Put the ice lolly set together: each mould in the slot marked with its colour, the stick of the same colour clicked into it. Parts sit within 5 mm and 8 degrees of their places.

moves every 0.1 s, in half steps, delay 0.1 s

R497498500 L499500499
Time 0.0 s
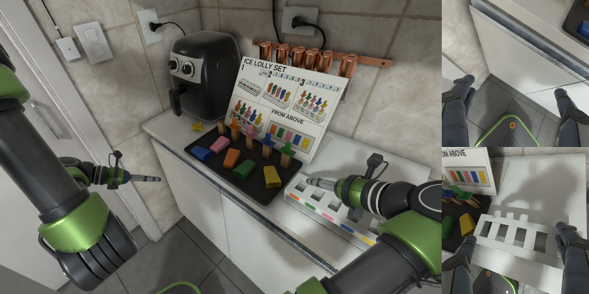C541 R569612326517579559589513457126t500425646i512574647m488574647e500592249 L416643375530577556594485470126t500575645i512426647m488426647e442590288

B502496503
B509484509
B517471517
B523461523
B525457526
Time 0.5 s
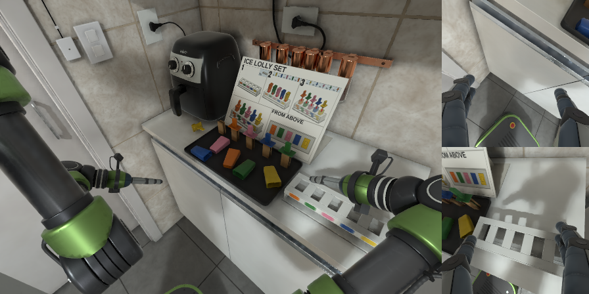C541 R574611327515579559591512460126t500425646i512574647m488574647e507592247 L419644371529577557595484474126t500575645i512426647m488426647e447590285

B523460524
L496500501 B517470518
B509485509
hold
hold
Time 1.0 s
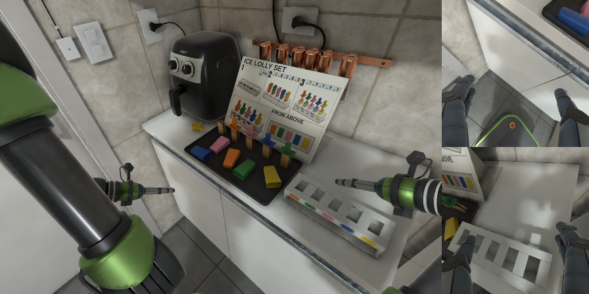C541 R588612326510579560593514466126t500425646i512574647m488574647e525592244 L431643360524577559597485480126t500575645i512426647m488426647e463590277

hold
hold
hold
hold
hold
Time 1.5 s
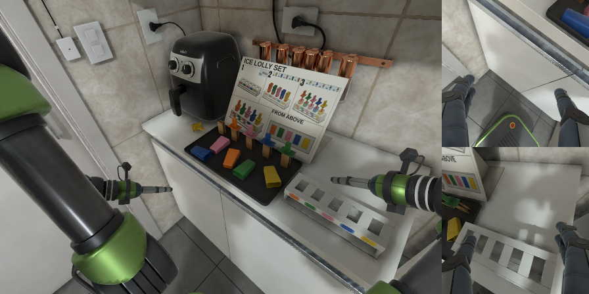C541 R586612327511579560593513466126t500425646i512574647m488574647e525592244 L429643361525577559597485480126t500575645i512426647m488426647e463590277

hold
hold
hold
hold
hold
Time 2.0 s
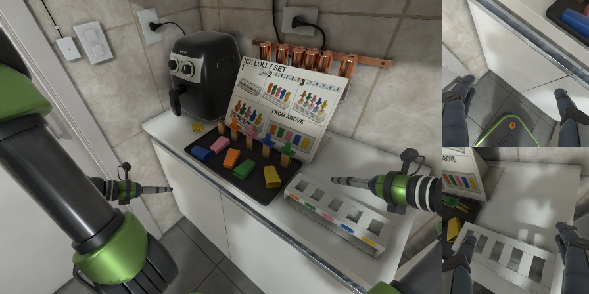C541 R586612327511579560593513466126t500425646i512574647m488574647e525592244 L429643361525577559597485480126t500575645i512426647m488426647e463590277

R511506509499506487500t500501500i500499500m500499500 L488498514495496494500t500498500i500502500m500502500
R523512522499510472500t500510500i500490500m500490500 L474498531487490485500t500490500i500510500m500510500
R537516534497516449500t500512500i500488500m500488500 L460496555476486479500t500488500i500512500m500512500
R546516539495520432500t500511499i500489499m500489499 L454492571466484474500t500489500i500511500m500511500
R552510537493520420500t500510499i500490499m500490499 L459484583456484472500t500489500i500511500m500511500
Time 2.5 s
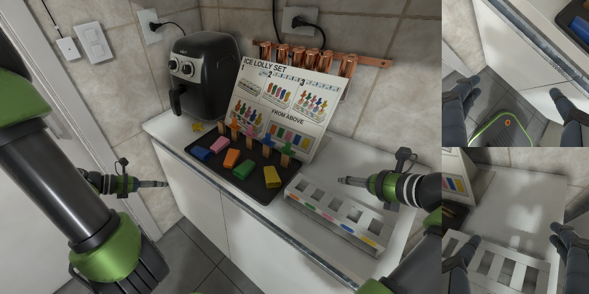C541 R591614331528576558592497461110t500435646i512563647m488563647e523593244 L425643367528580554596476487111t500565646i512437647m488437647e457594280

R555504531492516413500t500511500i500489500m500489500 L470476586452484474500t500489500i500511500m500511500
R550496522490512412500t500512500i500488500m500488500 L489468586447486480500t500489500i500511500m500511500
R543490515488508409500t500512500i500488500m500488500 L507464582444488489500t500489500i500511500m500511500
R534482507485504409500t500504500i500497500m500497500 L532460577441486500500t500489500i500511500m500511500
R523480501480500410500t500516499i500488500m500488500 L553458571440482511500t500489500i500511500m500511500
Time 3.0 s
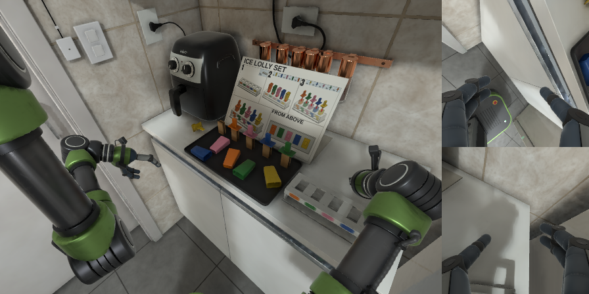C541 R603614336572549549569444455077t500452645i512547646m488547646e514597245 L422638384535590525592462508078t500548646i512453647m488453647e434603294

R513478496476496411500t500503500i500498500m500498500 L578456562444476521500t500489500i500512500m500512500
R505478493475492412500t500514498i500488499m500488499 L598454554449470527500i500507500m500507500
R495480488470490414500t500496500i500501500m500501500 L615454544460460533500t500491498i500507499m500507499
R489480485467486416500i500502500m500502500 L626452534470452535500t500497500i500503500m500503500
R482480484466486418500 L633448528484444536500t500493499i500506499m500506499
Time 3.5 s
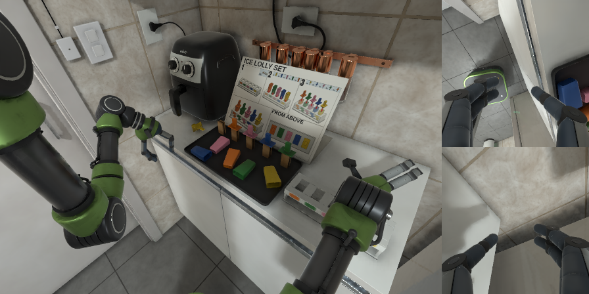C541 R605609336588507548523407471061t500461645i512539646m488539646e504601241 L439630395516598494592487537051t500534645i512466646m488466646e423606310

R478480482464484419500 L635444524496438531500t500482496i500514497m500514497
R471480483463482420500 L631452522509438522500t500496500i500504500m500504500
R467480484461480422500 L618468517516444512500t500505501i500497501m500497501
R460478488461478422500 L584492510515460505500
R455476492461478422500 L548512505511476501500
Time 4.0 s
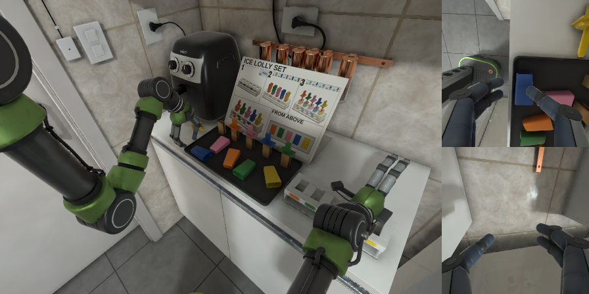C541 R600604333575474561470405496069t500456645i512542646m488542646e497603234 L465622401500600496570503571040t500529645i512471646m488471646e425605318

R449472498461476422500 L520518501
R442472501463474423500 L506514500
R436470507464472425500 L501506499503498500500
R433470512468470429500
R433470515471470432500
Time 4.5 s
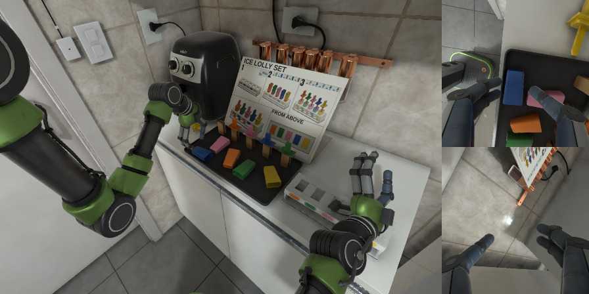C541 R589599334543461581424436509069t500456645i512542646m488542646e492605228 L469624401500600500565500576046t500532645i512469647m488469647e426605317

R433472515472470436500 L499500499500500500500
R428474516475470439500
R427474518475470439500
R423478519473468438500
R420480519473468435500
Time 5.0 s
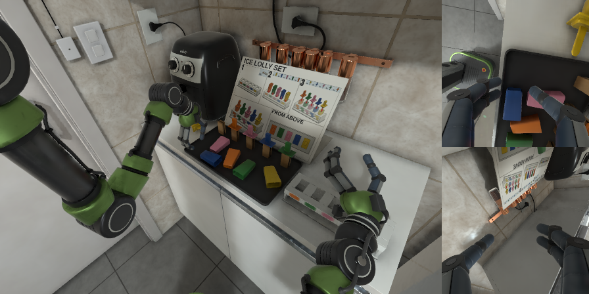C541 R573594339507467594403476499069t500456645i512542646m488542646e491605225 L469624401500600500565500576046t500532645i512469647m488469647e426605317

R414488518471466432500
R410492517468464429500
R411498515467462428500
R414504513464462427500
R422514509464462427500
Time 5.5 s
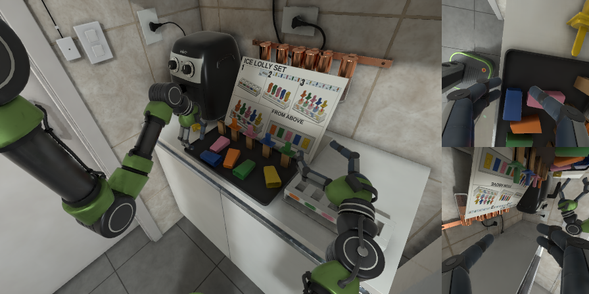C541 R555592343473494596406522475069t500456645i512542646m488542646e491605225 L469624401500600500565500576046t500532645i512469647m488469647e426605317

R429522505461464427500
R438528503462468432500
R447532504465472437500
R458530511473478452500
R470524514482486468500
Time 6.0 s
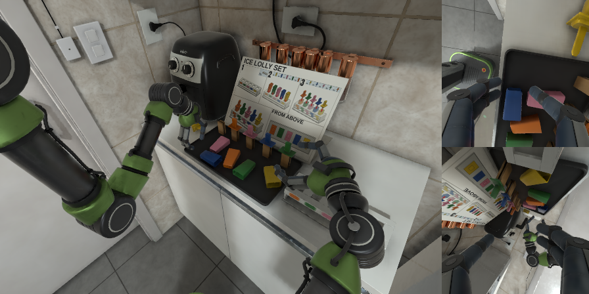C541 R541599344459536584434551446069t500456645i512542646m488542646e492605227 L469624401500600500565500576046t500532645i512469647m488469647e426605317

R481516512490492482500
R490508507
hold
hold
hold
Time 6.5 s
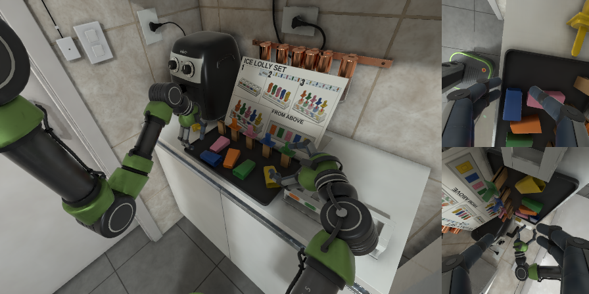C541 R538602346459546579442554439069t500456645i512542646m488542646e493604229 L469624401500600500565500576046t500532645i512469647m488469647e426605317

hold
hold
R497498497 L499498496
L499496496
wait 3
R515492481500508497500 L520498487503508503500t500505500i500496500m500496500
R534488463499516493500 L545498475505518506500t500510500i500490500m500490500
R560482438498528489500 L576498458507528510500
